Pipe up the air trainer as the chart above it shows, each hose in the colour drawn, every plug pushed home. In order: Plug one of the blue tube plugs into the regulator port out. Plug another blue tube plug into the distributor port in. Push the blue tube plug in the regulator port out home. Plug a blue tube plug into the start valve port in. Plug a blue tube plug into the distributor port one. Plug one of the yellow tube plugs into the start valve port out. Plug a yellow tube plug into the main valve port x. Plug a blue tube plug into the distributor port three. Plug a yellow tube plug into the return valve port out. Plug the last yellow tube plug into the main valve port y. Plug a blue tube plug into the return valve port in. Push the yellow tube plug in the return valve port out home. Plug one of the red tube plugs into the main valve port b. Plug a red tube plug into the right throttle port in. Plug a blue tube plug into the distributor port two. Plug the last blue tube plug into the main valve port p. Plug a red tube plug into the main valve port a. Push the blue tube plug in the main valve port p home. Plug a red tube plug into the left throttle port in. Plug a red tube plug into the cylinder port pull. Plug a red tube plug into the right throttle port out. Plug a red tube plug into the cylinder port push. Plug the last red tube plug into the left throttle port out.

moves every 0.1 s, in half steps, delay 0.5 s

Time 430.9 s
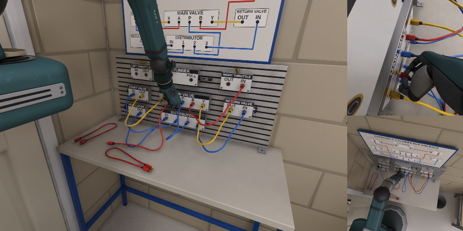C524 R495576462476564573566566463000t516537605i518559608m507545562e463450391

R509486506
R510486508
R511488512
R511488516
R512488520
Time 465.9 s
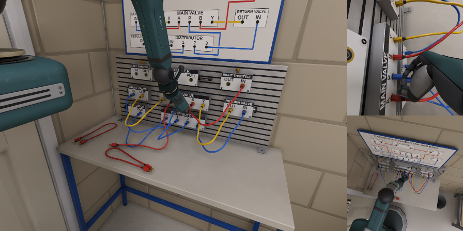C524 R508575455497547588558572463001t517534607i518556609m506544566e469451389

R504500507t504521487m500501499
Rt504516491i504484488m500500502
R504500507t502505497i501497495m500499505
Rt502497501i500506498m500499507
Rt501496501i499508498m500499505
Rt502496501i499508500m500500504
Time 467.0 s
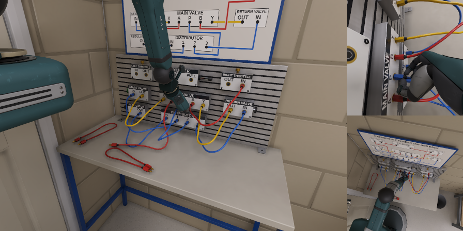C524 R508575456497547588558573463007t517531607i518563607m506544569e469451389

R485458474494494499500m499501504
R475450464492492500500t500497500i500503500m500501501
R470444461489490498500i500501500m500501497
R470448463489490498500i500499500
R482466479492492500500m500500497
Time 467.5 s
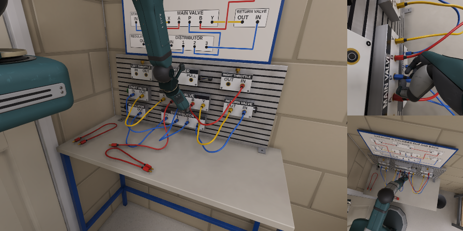C524 R508572455497548588559572463009t517530606i518566608m506544578e469448387

R493488493m500499498
hold
hold
R498500500
Rm500500499
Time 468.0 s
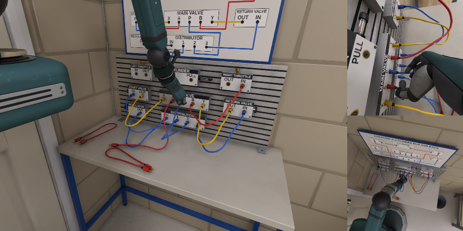C524 R501560446491555583562568462013t518528606i518567608m506545576e464434380

hold
hold
hold
R470496492497486495500
R440494483494472489500
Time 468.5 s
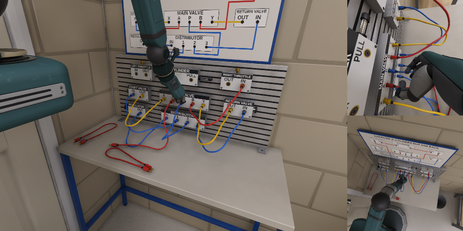C524 R501560446490555583562568462013t518527606i518566608m506544575e464434380

R426494478491466487500
R427496480491466487500
R427496484491466487500
R427496484491466487500
R427494484493464487500
R425496482493464487500
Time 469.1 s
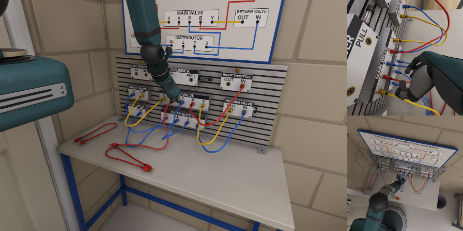C524 R491559443481559578572563470012t518527606i518566608m506544574e460431380

R427496484494464489500
R430496485494466489500
R430494485494464489500
R430494485494464489500
R432496485494464489500
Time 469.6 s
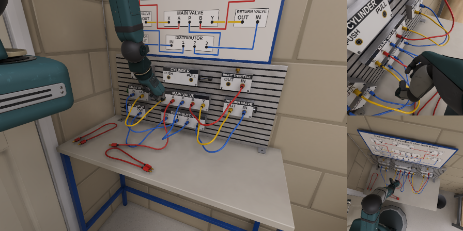C524 R472559437465567565585552491012t518527606i518566608m506544574e453426379

R432496487496464489500
R432496487496464489500
R432496485496464489500
R434496487496464489500
R434496487498464488500
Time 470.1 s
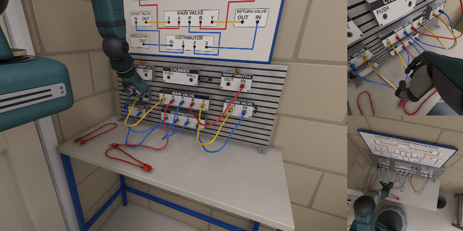C524 R455558432455575548589543516012t518527606i518566608m506544574e445422379

R436496486498464488500
R436496486498464490500
R436496488498464490500
R438500488498464488500
R445506489498464488500
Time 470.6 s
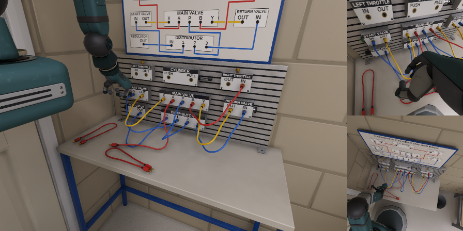C524 R440557428451581532584535541012t518527606i518566608m506544574e438420378

R452512493500466488500
R465524497501466485500
R478536500503466483500
R502556508502470481500
R522574516504472479500
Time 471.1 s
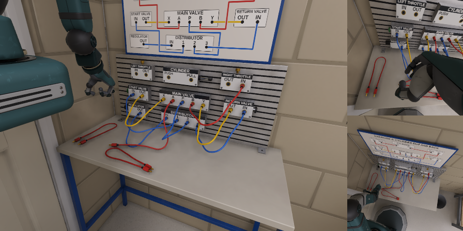C524 R423557424453588512568527568012t518527606i518566608m506544574e429418378

R539586521504476479500
R547590521506478478500
R551590520506478476500
R549590521504478477500
R542588518502482481500
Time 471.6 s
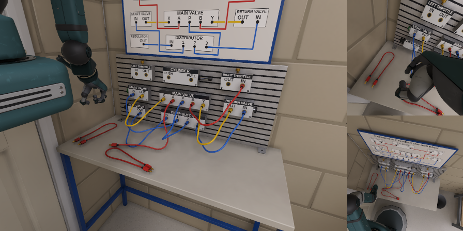C524 R421569424466594502549516586012t518527606i518566608m506544574e428429388

R531584512504488487500
R517578505503494493500
R508570500
R504542499
R502514500
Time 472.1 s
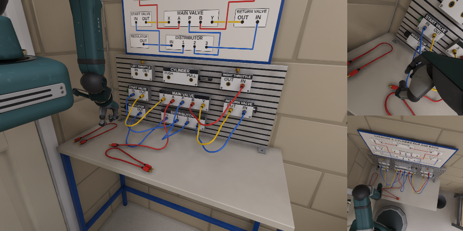C524 R433593430484599500533506594012t518527606i518566608m506544574e435452402

hold
hold
R500500500
R500504500
R500520500
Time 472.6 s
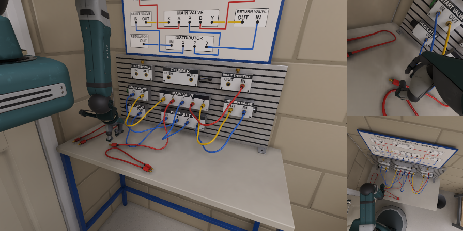C524 R436607431487599500531504595012t518527606i518566608m506544574e437466406

R502538500
R502542500
R502534500
R500526498
R500520498
hold
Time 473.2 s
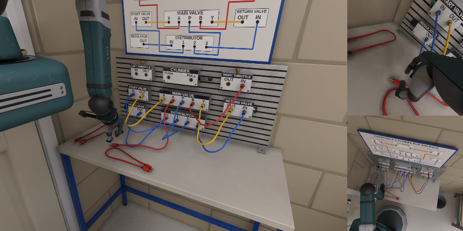C524 R436610431487599500531504595012t518527606i518566608m506544574e438470407

R500506500i500495500
hold
hold
Ri501495500
Ri501495500
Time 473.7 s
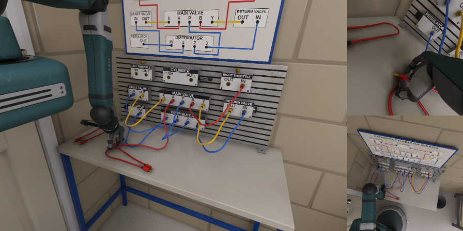C524 R436617430487599500531504595012t517528606i518566608m506544574e438476408

Ri501495500
Ri500495500
Ri500495500
Ri500495500
Rt500500501i500499499
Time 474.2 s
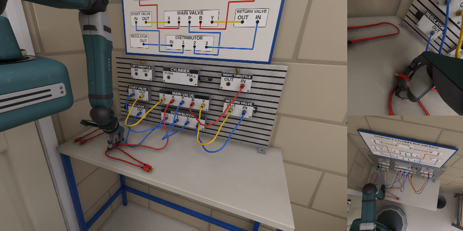C524 R436617430487599500531504595009t517528605i518561608m506544574e438476408

Rt501508498i502492495m500500499
Rt501516495i503486490m500500497
R502506502t502521491i504481486
Rt502520490i504481486m500500497
Rt502520488i504479485m500500497
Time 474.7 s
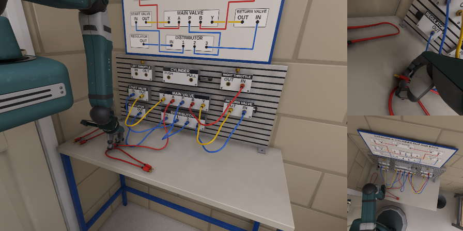C524 R436617430487599500531504595006t517528605i519555609m506544574e438476408

Rt502520488m500500497
Rt502521487m500500497
hold
R499506504i505478484m500500497
R495500507
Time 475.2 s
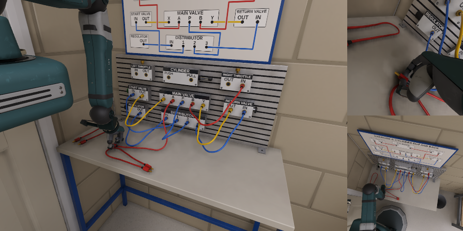C524 R436617430487599500531504595002t518532607i519554608m506544571e438476408

R492496512500498500500t502521486m500500497
R487498517500496500500
R482500520502494500500t502522485i505477482m500501498
R480500520500494500500
R481500518500494500500t502521487i505478483
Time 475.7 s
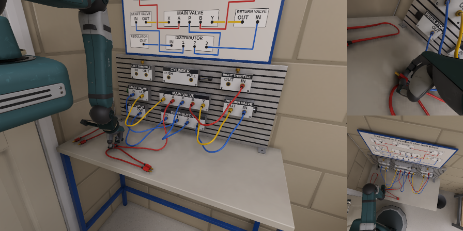C524 R435617430487599500531504595001t518533607i519555609m506544566e437476408

Rt501515492i503487490m500500503
R496500503t500504496i500502496m500498507
Rt499496499i499510498m500499507
Rt500495500i499511498
Rt500493502i499510500m500500502
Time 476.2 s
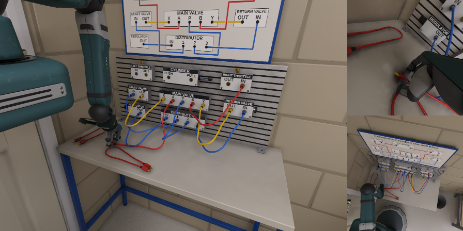C524 R431616435487599499527504596001t518533608i519554609m506545563e434475408

Rt500498500i500504501m500500502
Ri500500501m500500504
hold
hold
hold
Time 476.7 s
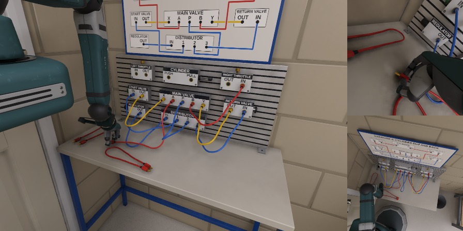C524 R431616436487599500526504596009t518530607i518564607m506543570e433475408

hold
hold
R502502500
hold
hold
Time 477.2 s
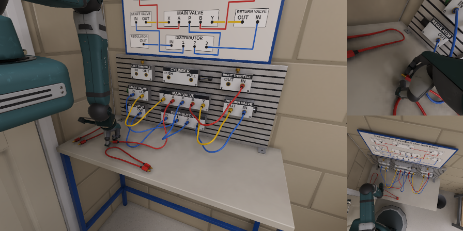C524 R431616436487599500526504596011t518528607i518566608m506543574e433475408

R506500501500500500500
R513502504500502498500
R517504503
R517504503
R517504503502500498500
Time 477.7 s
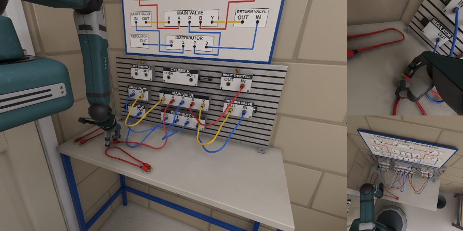C524 R431617436487599500526503596011t518528607i518566608m506543574e433476408

R516504501502500498500
R510502500
hold
hold
Rt499505500i500495500
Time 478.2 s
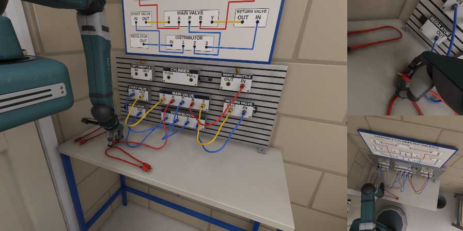C524 R434617437489599500527503596011t518528607i518566608m506543574e436476408

Rt500505500
Ri501495500
Ri501495500
R500502502i501495500
Rt500500499i500499499
Rt501507496i501492496m500500499
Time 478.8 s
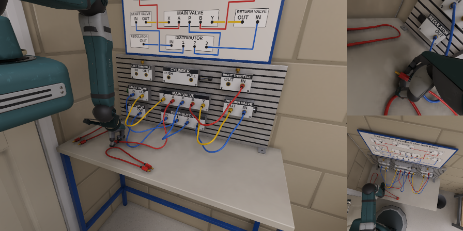C524 R436618437490599500527503596008t518530607i518563608m506543574e437477408

Rt502516491i503485491m500500497
Rt502521488i504480487
Rt502520489m500500497
Rm500500497
Ri504483489m500500497
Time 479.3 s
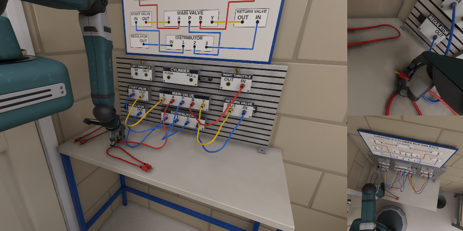C524 R436618437490599500527503596004t518532607i519559608m506543574e437477408

Rm500500497
Rt503518490i504482489m500500497
R500494500t502516492i503484490m500500497
R500472500500504502500t502512495i503487493m500500497
R500452498499508506500t501508497i502490495m500500497
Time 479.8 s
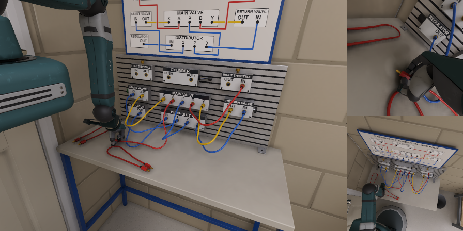C524 R436618437490599500527503596000t518536604i519555606m506543569e437477408

R495444495498518513500
R491444494498526519500t501508497m500501498
R489450494496530521500
R486458493494530522500
R484460493496530521500
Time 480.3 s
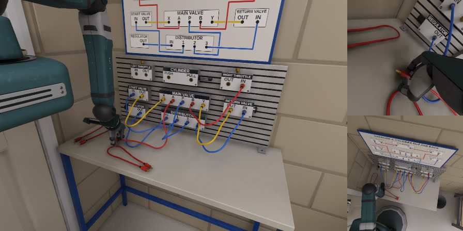C524 R436615437489599501528503596000t518537604i519556607m506544565e437475408

R484460493496530521500
R484460491496532521500
R486460491494532522500
R489458494494532522500
R492458500496532519500
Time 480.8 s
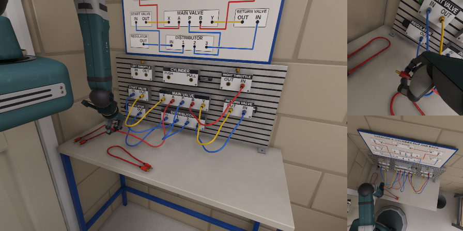C524 R433602435474596502547511587000t517536605i520556608m506544562e436461405

R496456503496532519500
R500454508495532517500
R504454511495532517500
R509452516495534517500
R512452520495534517500
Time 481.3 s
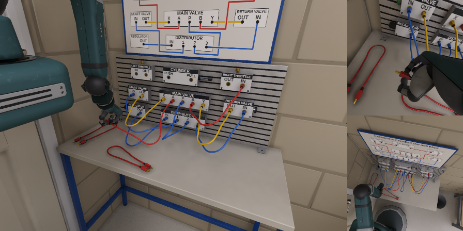C524 R428590434455589510568527568000t517536605i520556608m506545562e433448400

R514450520495534515500
R514450520495534515500
R514450522495534515500t501507497i501494497
R513450522497534515500t501509495i501492495
R513450522497534515500t501511494i501491494
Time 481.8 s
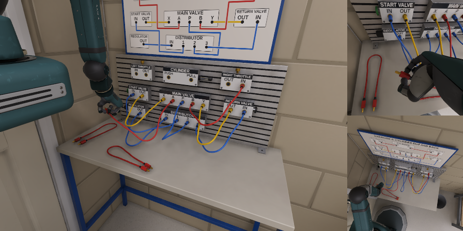C524 R429577437446581522580541544000t517536605i520556608m506545562e433436394

R512450520495534515500
R513450524495534515500t502513493i502489493
R514454530495534513500
R516462540495536513500
R519472555496536513500t502513492i502488492
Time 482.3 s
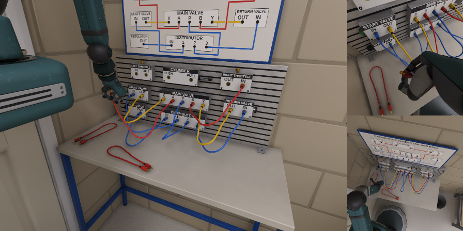C524 R432564443444575536583554517000t518540605i520550606m506545562e433427386

R522482571496536513500t503514491i503487491
R526488580496534511500t503516490i503485490
R526490580496530509500t503518488i503484488
R527494572497520507500i504484488
R527498562t503520487i504483487
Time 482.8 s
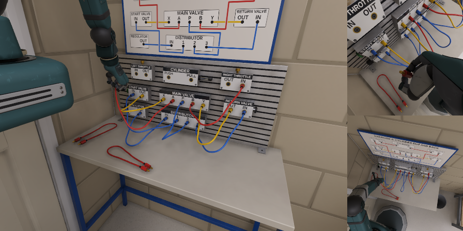C524 R436552452449570550576564488000t517540605i520550606m506545562e433423382

R525500554500502500500
R521500543
R511500524t503516490i503485490m500501500
R504498507502500500500t503515490i503486490
Rt503515491
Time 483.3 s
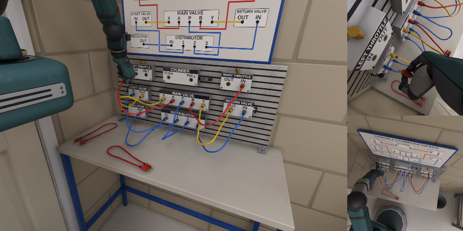C524 R442550470457568559565569469000t517540605i520550607m506545562e435429388

hold
hold
hold
hold
hold
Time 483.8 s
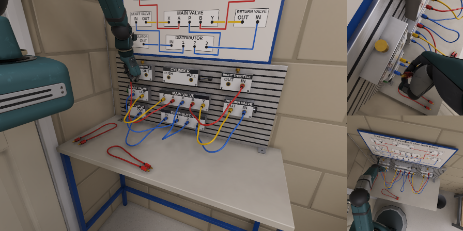C524 R446550479457568560565569468000t517540606i520550607m506545562e437434391

hold
hold
hold
hold
hold
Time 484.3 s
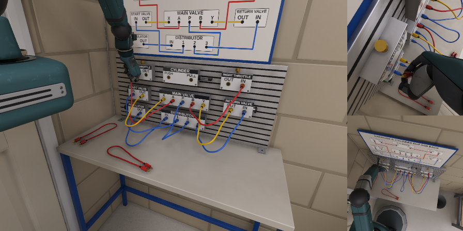C524 R446550479457568560565569468000t517540606i520550607m506546562e437434391

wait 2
R490502469502490498500
R478506439503480493500
R472508422504474491500t503516489i503485489
R471510424506472491500t503518488i504484488
R472520430506468489500t503520486i504482486
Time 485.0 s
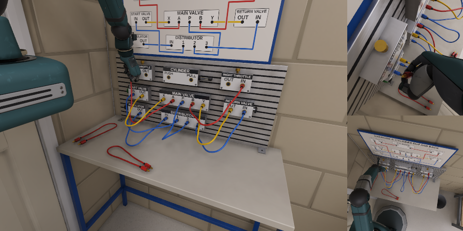C524 R446550479457568560565569468000t517540606i520550607m506546562e437434391

R473530436504466487500t504521485i505482485
R476538444504466487500
R478542451505466487500
R479542455505466487500
R479542457505464485500
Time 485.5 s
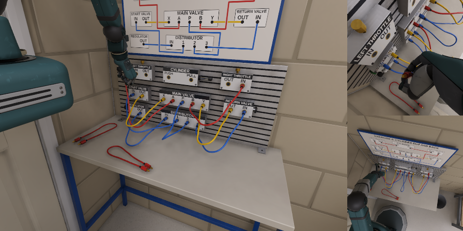C524 R440552463451568554574565485000t517541606i519550607m506546562e435426385

R480544461505464485500
R483546465505466485500t503519487i504483486
R484546473505466485500t504520486
R486546478505466485500
R488548482505466483500t504521485i505482484
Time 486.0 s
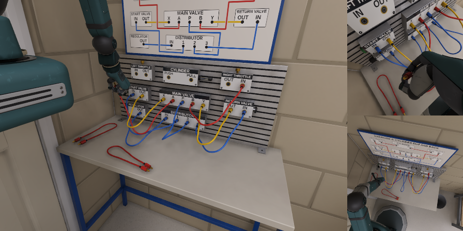C524 R434562449445573540582555513000t517541606i519550608m506546562e434428387

R491548485505466483500
R491550487503468483500
R489550488503468483500i505481485
R489548488505466483500
R491548487504466481500
